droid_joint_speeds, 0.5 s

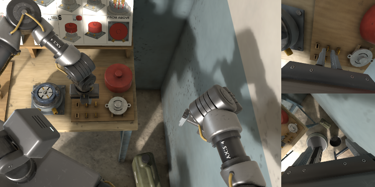R joints -16 140 35 117 -72 46 147, 402 -374 341, 0 0 -100, 0 -100 0, 110. L joints 107 6 -118 116 -59 5 47, 424 68 44, 0 0 -100, 50 -86 0, 17. Torso joints 651. Camera 18 -257 1210, 43 11 -90, 44 -89 10

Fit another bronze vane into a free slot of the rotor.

[0.00, 0.00, 0.00, 0.00, 0.00, 0.00, 0.00, 0.00, -0.05, -0.01, -0.03, -0.02, 0.01, -0.05, -0.02, 0.85, 0.000]
